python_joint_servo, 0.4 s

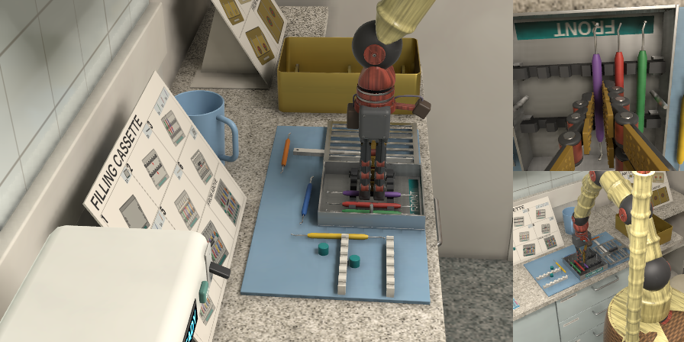R joints 21 33 33 83 0 31 -5, 589 -210 46, 0 0 -100, 26 97 0, 9. Torso joints 387. Camera 934 1060 884, -9 -85 -52, -99 13 -4
arm.servo_j([0.360, 0.574, 0.576, 1.450, -0.004, 0.537, -0.095])
arm.gripper.move(0.009)
torso.move(0.387)

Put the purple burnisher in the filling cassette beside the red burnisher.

arm.servo_j([0.360, 0.585, 0.580, 1.445, -0.004, 0.528, -0.104])
arm.gripper.move(0.024)
